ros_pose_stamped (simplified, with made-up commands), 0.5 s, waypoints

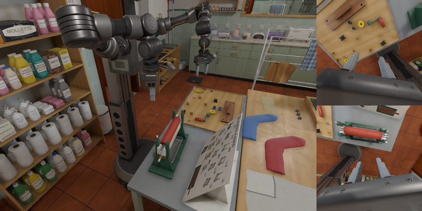R 349 -387 1232, 1 0 -100, 34 -94 1, 42. L 486 131 1153, 0 0 -100, -73 -68 0, 58. Base. Camera 627 -991 1614, -32 77 -55, 93 37 -3
right_pose: {position: {x: 0.3489, y: -0.3871, z: 1.2317}, orientation: {x: 0.985, y: 0.175, z: 0.002, w: 0.003}}
right_gripper: {position: 0.0415}
left_pose: {position: {x: 0.4863, y: 0.1312, z: 1.1533}, orientation: {x: 0.917, y: -0.399, z: 0.002, w: 0.000}}
left_gripper: {position: 0.0580}
base: {forward: 0.0000, left: 0.0000, turn_left: 0.000}

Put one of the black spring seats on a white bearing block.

right_pose: {position: {x: 0.3474, y: -0.3895, z: 1.2314}, orientation: {x: 0.985, y: 0.175, z: 0.003, w: 0.002}}
left_pose: {position: {x: 0.4870, y: 0.1282, z: 1.1537}, orientation: {x: 0.917, y: -0.399, z: 0.001, w: -0.001}}
base: {forward: 0.0000, left: 0.0000, turn_left: 0.043}
